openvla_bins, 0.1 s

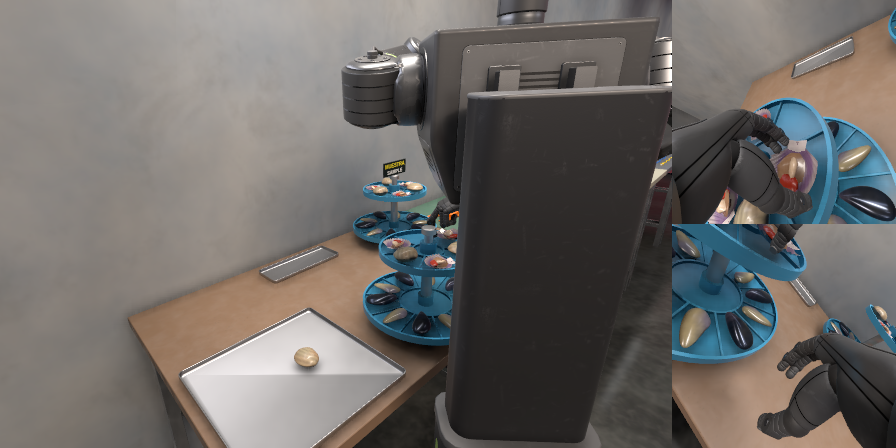R 426 73 977, 4 93 36, -87 -14 48, 49, tips 13 9 104, 20 70 105, 5 70 105, -8 34 55, -18 33 50. L 275 20 909, 3 93 36, 99 3 -15, 54, tips 12 -6 104, 20 -72 105, 5 -72 105, -8 -35 52, -18 -33 47. Base. Camera 566, -5 -93 -35

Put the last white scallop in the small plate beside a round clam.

128 128 128 128 128 128 155 128 128 128 128 128 128 128 128 128 128 128 128 128 128 128 128 129 128 128 130 129 123 128 128 128 128 128 128 128 128 128 128 128 128 128 128 128 128 128 128
